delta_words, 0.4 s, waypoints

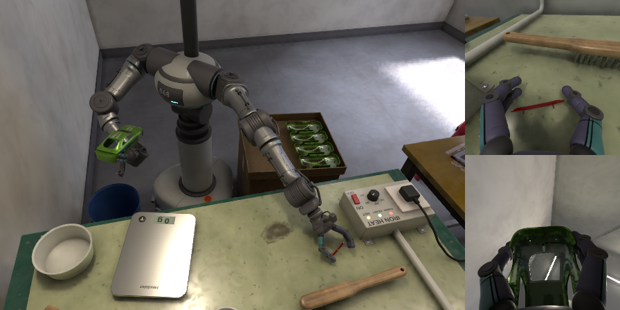R -348 678 675, -21 -69 -69, 96 0 -29, 64, tips 0 -38 96, 8 37 97, -8 38 97. L 286 712 392, 56 42 -71, -82 15 -55, 48, tips 0 29 96, 8 -30 97, -8 -30 97. Camera 1491, 2 70 71, 100 -3 0

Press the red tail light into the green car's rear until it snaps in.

R right 0 tipaway 0 close 15t500537492i500472496m500469496 L down 6 tipaway 0 close 7t500499500i500505500m500505500
